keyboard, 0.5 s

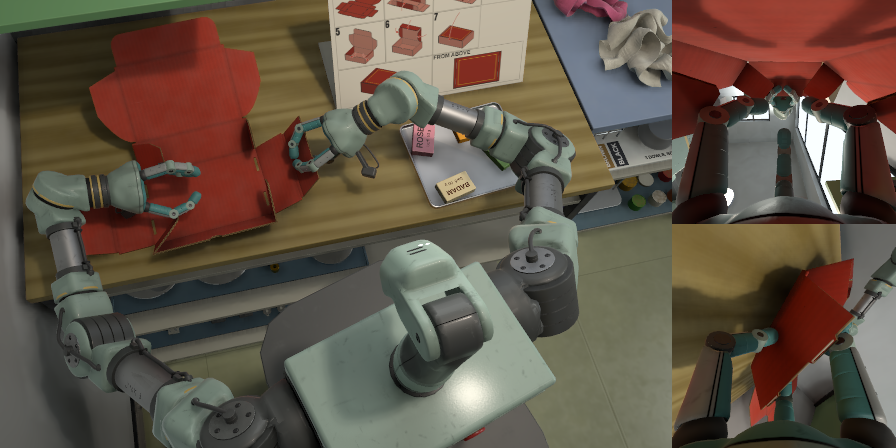R -33 1056 599, -78 58 -24, -55 -82 -17, 10, tips 0 -16 142, 10 6 140, -10 6 140. L -228 1043 544, 93 24 28, -37 49 79, 42, tips 0 31 145, 24 -14 144, -25 -14 145. Base. Camera 1116, 4 91 40, 100 -4 0

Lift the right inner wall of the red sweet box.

R> a11 f14 s5 i8 l27 z33 thumb 0 -2 1 index 1 0 1 middle 0 0 1 L> d1 r1 s1 z13 thumb 0 3 1 index 3 -2 1 middle -3 -2 1
